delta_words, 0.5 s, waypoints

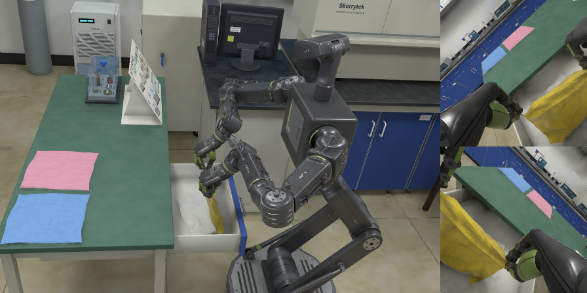R 34 1075 1475, 3 100 0, -97 3 -23, 0, tips 16 33 124, 23 45 124, 7 46 125, -10 43 56, -22 42 51. L 56 1032 1265, 1 100 1, 100 -1 0, 0, tips 14 -42 124, 26 -46 124, 7 -47 126, -10 -43 56, -22 -42 51. Base. Camera 1918, 5 55 84, 100 -9 0

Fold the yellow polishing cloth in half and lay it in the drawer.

R left 12 near 1 tipaway 0t502521492i497492496m497491494r500500500l501500500 L left 12 up 1 near 2 tipaway 0t505472486i493513494m497514491r500500500l500500500 B500500500
